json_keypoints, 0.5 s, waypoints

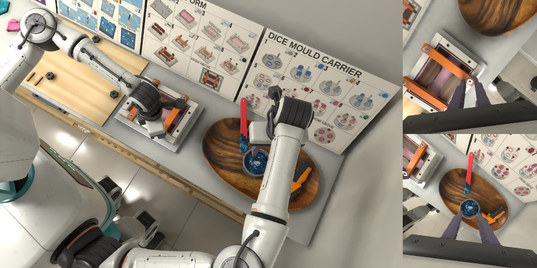R 515 -363 212, 0 0 -100, 63 -78 0, 45. L 395 -48 74, 0 0 -100, -57 -82 0, 24. Base. Camera 238 -361 962, 25 21 -94, 64 -77 0
{"right": {"points": [514.8, -362.8, 331.9, 494.3, -338.0, 211.8, 534.9, -388.5, 212.0]}, "left": {"points": [395.1, -47.7, 193.8, 382.9, -65.9, 73.7, 408.0, -29.3, 73.8]}, "base": [0.0, 0.0, 0.000]}

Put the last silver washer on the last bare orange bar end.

{"right": {"points": [515.0, -362.6, 332.3, 494.1, -337.8, 212.3, 534.9, -388.1, 212.3]}, "left": {"points": [391.3, -29.9, 221.6, 379.9, -47.3, 101.5, 403.9, -12.3, 101.7]}}
